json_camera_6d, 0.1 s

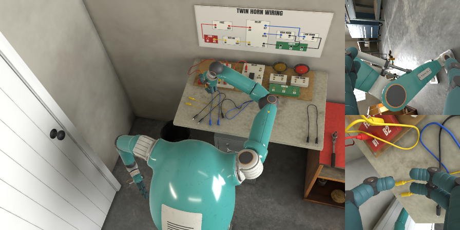R 185 -160 1775, -12 28 95, 63 76 -15, 19, tips 0 -19 130, 12 17 131, -12 17 131. L -166 510 1996, 46 86 -22, -5 27 96, 126, tips 0 75 145, 12 -74 147, -12 -74 147. Base. Camera 2340, -16 -56 -82
{"right": {"position": [0.185, -0.160, 1.775], "rotation": [0.765, -0.584, 0.272, 0.633, 0.760, -0.147], "gripper": 0.019, "thumb": [0.000, -0.019, 0.130], "index": [0.012, 0.017, 0.131], "middle": [-0.012, 0.017, 0.131]}, "left": {"position": [-0.166, 0.510, 1.996], "rotation": [-0.887, 0.430, -0.170, -0.053, 0.269, 0.962], "gripper": 0.126, "thumb": [0.000, 0.075, 0.145], "index": [0.012, -0.074, 0.147], "middle": [-0.012, -0.074, 0.147]}, "base": [0.000, 0.000, 0.000]}

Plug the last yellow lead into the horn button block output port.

{"right": {"position": [0.166, -0.150, 1.783], "rotation": [0.894, -0.393, 0.215, 0.446, 0.828, -0.341], "gripper": 0.019, "thumb": [0.000, -0.020, 0.130], "index": [0.012, 0.017, 0.131], "middle": [-0.012, 0.017, 0.131]}, "left": {"position": [-0.166, 0.510, 1.997], "rotation": [-0.886, 0.431, -0.170, -0.053, 0.270, 0.962], "gripper": 0.126, "thumb": [0.000, 0.075, 0.145], "index": [0.012, -0.074, 0.147], "middle": [-0.012, -0.074, 0.147]}, "base": [0.000, 0.000, 0.000]}
